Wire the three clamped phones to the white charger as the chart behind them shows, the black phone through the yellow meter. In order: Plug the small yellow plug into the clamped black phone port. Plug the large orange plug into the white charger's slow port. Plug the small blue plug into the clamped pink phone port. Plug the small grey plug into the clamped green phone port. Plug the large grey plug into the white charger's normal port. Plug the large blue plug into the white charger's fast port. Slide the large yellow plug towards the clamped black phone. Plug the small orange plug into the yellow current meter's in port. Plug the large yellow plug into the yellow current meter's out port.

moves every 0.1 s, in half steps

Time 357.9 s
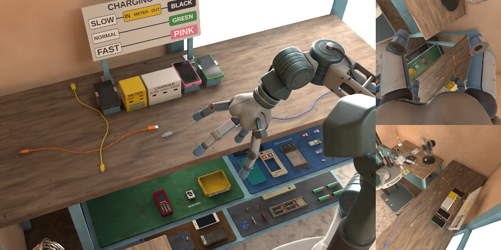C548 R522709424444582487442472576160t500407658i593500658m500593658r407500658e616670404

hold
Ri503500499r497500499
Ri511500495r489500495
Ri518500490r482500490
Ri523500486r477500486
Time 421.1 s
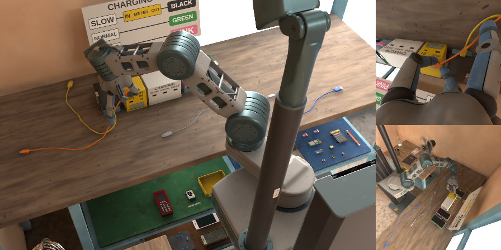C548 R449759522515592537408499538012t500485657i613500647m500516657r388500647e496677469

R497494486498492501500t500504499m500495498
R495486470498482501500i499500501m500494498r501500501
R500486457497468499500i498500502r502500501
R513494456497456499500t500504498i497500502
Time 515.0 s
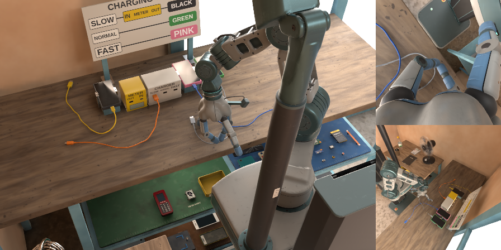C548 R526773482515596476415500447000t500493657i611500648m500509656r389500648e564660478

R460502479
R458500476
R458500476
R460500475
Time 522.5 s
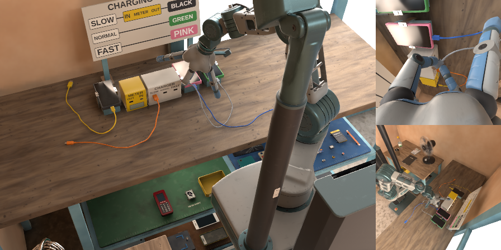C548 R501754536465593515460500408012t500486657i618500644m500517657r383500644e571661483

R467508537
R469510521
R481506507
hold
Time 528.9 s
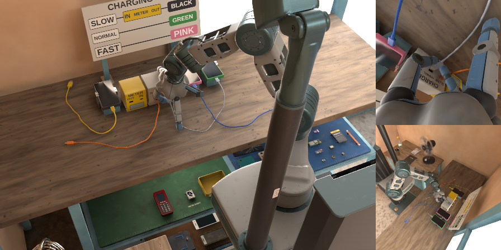C548 R486770527486593534406498466012t500485658i616500645m500517657r384500645e546666480

R500500500
hold
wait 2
R500498504498494505500m500495498
R499496509496490510500
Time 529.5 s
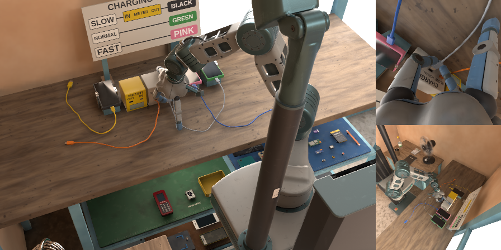C548 R485770527483593533407496464012t500485658i616500645m500517657r384500645e546666480

R501498508
R498500507
R495502504
R497500503
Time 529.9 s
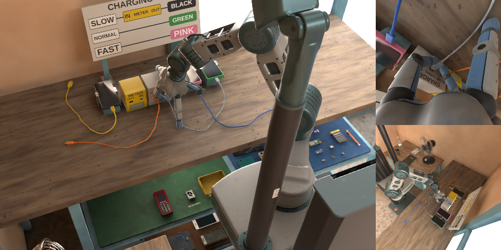C548 R485770529480593531408493462013t500485658i616500645m500517657r384500645e548666482

R499500503
R497502503
R497504503
R497502503
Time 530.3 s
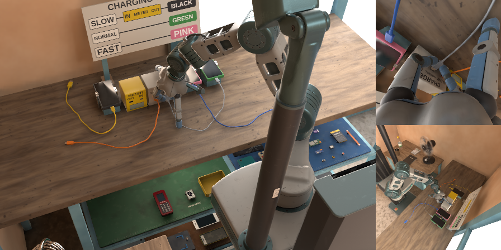C548 R484771529480593531408493462012t500485658i616500645m500517657r384500645e548666482

R498500501501498502500
R498500501
R498500501500500500500
hold
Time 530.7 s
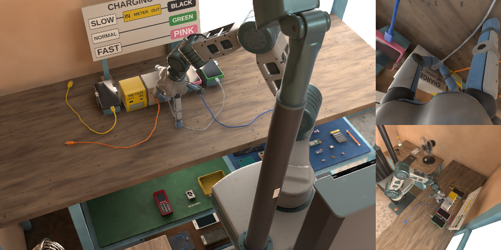C548 R484771529480593531408493462012t500485658i616500645m500517657r384500645e548666482

hold
hold
R499498503
R499494503
R500492500
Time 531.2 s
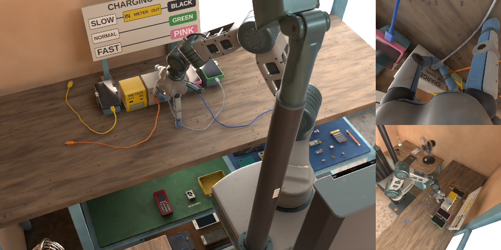C548 R484770529480593531408493462012t500485658i616500645m500517657r384500645e548666482

R500494500
hold
hold
R501502502506500504500t500506497m500492496
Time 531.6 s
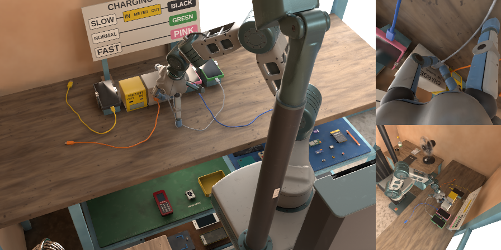C548 R484769529480593531408493462012t500485658i616500645m500517657r384500645e548666482

R503504501511500506500t500514492m500480489
R503502501510500504500t500522486i498500501m500469479r502500501
R501500502t500524484i496500503m500465475r504500503
Ri494500504r505500504
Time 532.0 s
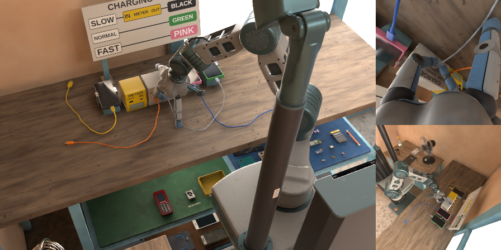C548 R484770530477590536408492461009t500488656i616500645m500516657r385500646e549666481

Ri493500505r507500505
Ri493500505
R499502503t500522486i493500505r503500502
Ri493500505r502500501
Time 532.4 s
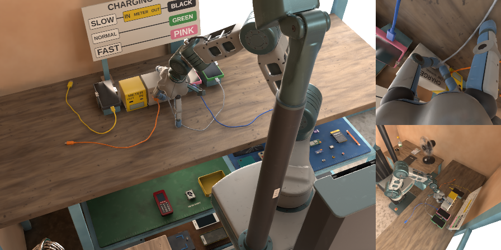C548 R484770530477591536408492461009t500488656i612500648m500516657r392500651e549666481

hold
Ri496500503r502500501
Ri498500501r504500502
R500500504
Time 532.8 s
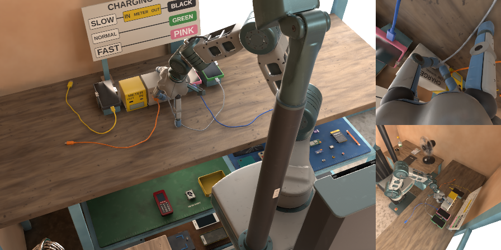C548 R484770530477591535408492461009t500488656i611500649m500516657r395500652e548666481

R498498507r504500502
R497498508r505500502
R497498508
R496500510m500465475r505500502
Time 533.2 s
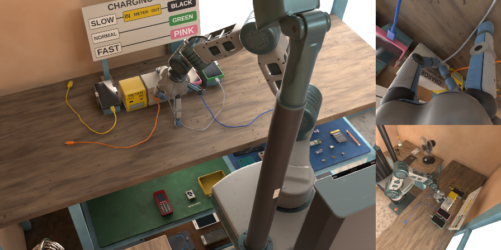C548 R484769530477591536408492461008t500488656i611500649m500516657r398500654e549666481

Rt500520488m500468478
Rt500514492m500477485r502500501
Ri500500499m500484489
Rt500510494m500482488r499500500
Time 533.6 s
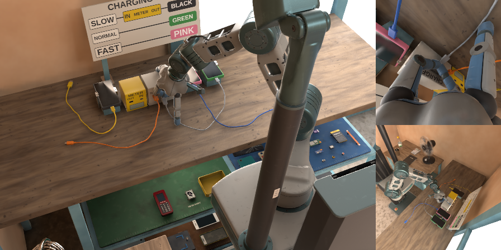C548 R484769531477590536408492461000t500495653i611500649m500507653r400500654e548666481

R500502500t500511493m500481486
Rt500512492m500479484
Rt500513491m500478483
R500500500t500514491m500476483r501500500
Rt500515490m500475481r502500501
Ri499500500
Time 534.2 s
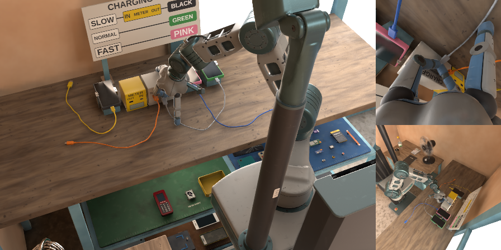C548 R484769531477590536408492461000t500495653i611500649m500507653r399500654e548666481

Rt500516490i499500501m500474480r502500501
Ri498500501r503500501
Ri495500503
Rt500516489i496500502
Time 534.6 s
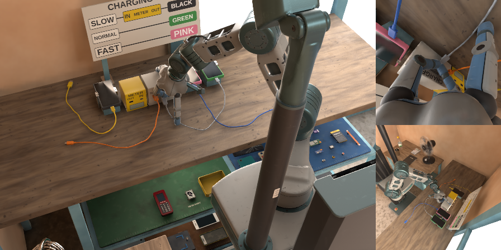C548 R484769531477590536408492461000t500495653i609500650m500507653r400500654e548666481

Ri495500503
Ri494500503
Ri494500504
Ri494500503
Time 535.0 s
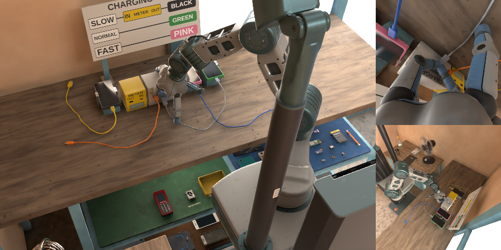C548 R484769531477590536408492461000t500495653i605500652m500507653r401500654e548666481

hold
Ri497500501r502500501
Ri496500502
Ri495500503
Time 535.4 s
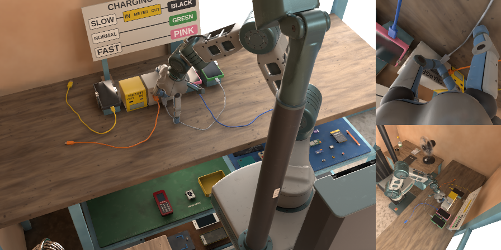C548 R484769531477590536408492461000t500495653i603500653m500507653r401500655e548666481

Ri494500503
Ri495500502
Ri497500501
Ri497500501
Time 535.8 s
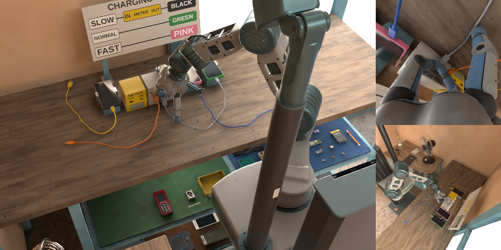C548 R484769531477590536408492461000t500495653i600500654m500507653r401500655e548666481

hold
hold
hold
hold
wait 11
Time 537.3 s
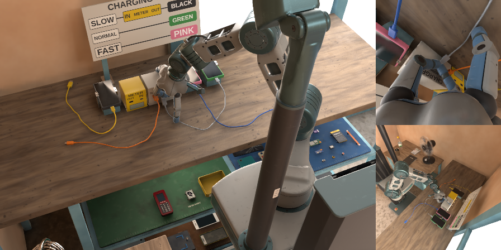C548 R484769531477590536408492461000t500495653i600500654m500507653r401500655e548666481

hold
hold
hold
hold
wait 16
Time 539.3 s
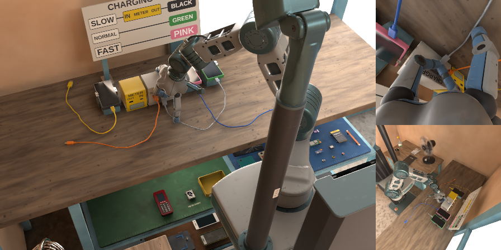C548 R484769531477590536408492461000t500495653i600500654m500507653r401500655e548666481

hold
hold
hold
hold
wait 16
